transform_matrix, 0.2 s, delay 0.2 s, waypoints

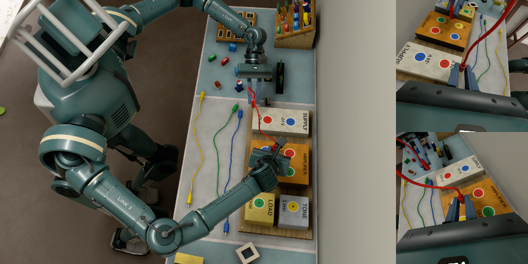R 575 -42 913, 16 76 -63, 98 -21 0, 14. L 504 144 910, 6 -77 -63, -100 -7 0, 14. Base. Camera 482 -697 2070, -11 51 -85, 99 12 -5
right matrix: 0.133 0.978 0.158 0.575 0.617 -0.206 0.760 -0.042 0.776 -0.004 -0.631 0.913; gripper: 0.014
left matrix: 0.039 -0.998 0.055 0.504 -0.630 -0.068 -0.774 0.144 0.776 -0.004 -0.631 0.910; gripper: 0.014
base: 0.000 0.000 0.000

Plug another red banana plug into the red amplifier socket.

right matrix: 0.134 0.976 0.171 0.581 0.591 -0.218 0.777 -0.032 0.795 -0.003 -0.606 0.906; gripper: 0.000
left matrix: 0.052 -0.997 0.064 0.512 -0.604 -0.082 -0.793 0.140 0.795 0.003 -0.606 0.906; gripper: 0.000
